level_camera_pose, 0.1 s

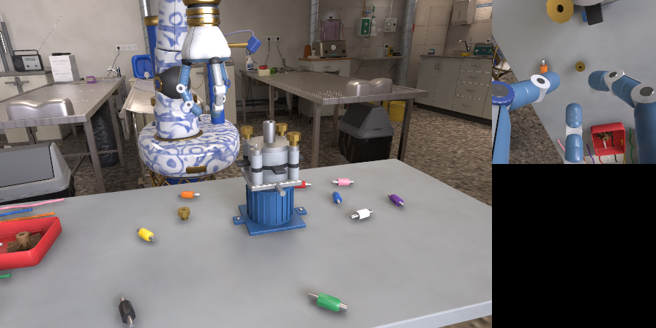R -75 118 617, 0 100 0, -54 0 -84, 33, tips 0 -24 147, 21 12 147, -21 12 146. Base. Camera 1160, -1 36 93, 100 3 0
R481529404500600500446500416033t500500500i500500500m500500500 B500500500

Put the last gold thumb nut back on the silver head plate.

R473531403500600500490500400033
